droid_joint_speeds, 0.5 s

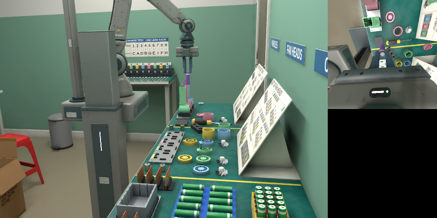R joints 74 6 4 126 -1 48 -68, 178 -342 1074, -1 0 -100, -2 -100 0, 17. Torso joints 581. Base. Camera -1434 -548 1285, 95 20 -24, 20 -98 -4

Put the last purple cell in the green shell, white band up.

[-0.30, 0.06, 0.16, 0.01, -0.03, -0.08, 0.47, 1.00, 0.000, 0.000, 0.000, 0.000]
